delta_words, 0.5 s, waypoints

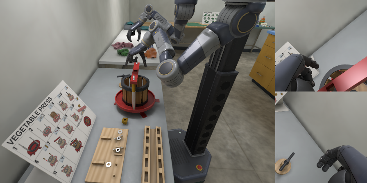R -21 304 1197, 0 100 0, -95 0 -31, 46, tips 15 16 124, 24 77 125, 7 77 125, -10 40 66, -22 39 60. L -7 359 834, 1 100 -2, 100 -1 -8, 72, tips 15 12 123, 15 -105 123, 6 -44 74, -10 -40 66, -22 -39 60. Base. Camera 666, 1 55 83, 100 -1 0

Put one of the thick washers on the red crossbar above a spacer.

R right 0t500499500i501500500m500500500r500500500l500500500 L left 36 down 1 near 28 tipleft 1 close 29t500481496i501524490m500500500r500500500l500500500 B500500500
